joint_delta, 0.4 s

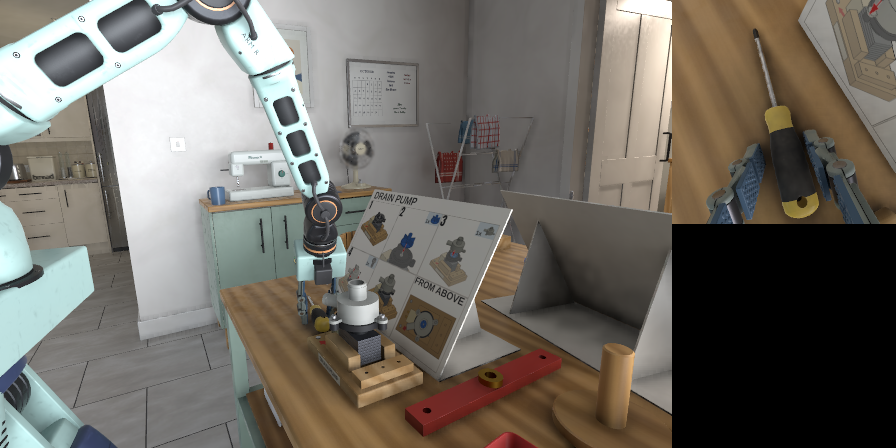R joints 1 53 22 105 16 20 89, 485 248 26, 0 39 -92, 100 -2 -1, 44. Torso joints 369. Base. Camera 362 -501 374, 22 95 -20, 97 -23 -4

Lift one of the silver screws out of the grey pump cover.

R506394509523499575541500
